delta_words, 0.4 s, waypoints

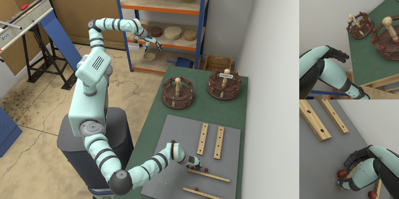R 133 1100 494, 0 100 0, 100 0 -9, 28, tips 12 19 104, 20 60 105, 5 59 105. L -48 867 1184, 0 100 0, -100 0 -4, 81, tips 13 10 103, 18 -89 104, 3 -90 105. Base. Camera 2014, -6 75 66, 100 8 0

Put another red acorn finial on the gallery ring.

R down 11 tipaway 0 close 3t500502500i500497500m500497500 L right 0 B500500500
